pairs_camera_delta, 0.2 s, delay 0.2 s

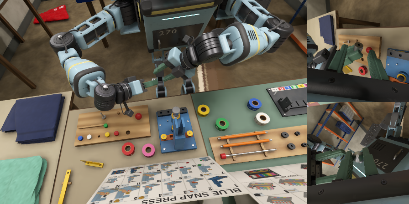R -3 -76 663, 76 -29 58, -58 10 81, 21. L 32 -106 635, -63 25 73, 74 47 48, 42. Base. Camera 734, -9 -53 -84

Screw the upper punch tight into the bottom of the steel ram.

R: position x=+0 y=+0 z=+0 grip=-9 | L: position x=-14 y=+8 z=+18 rotation rx=+0.1 ry=+0.1 rz=-0.7 | base forward=+0 left=+0 turn_left=+0.0
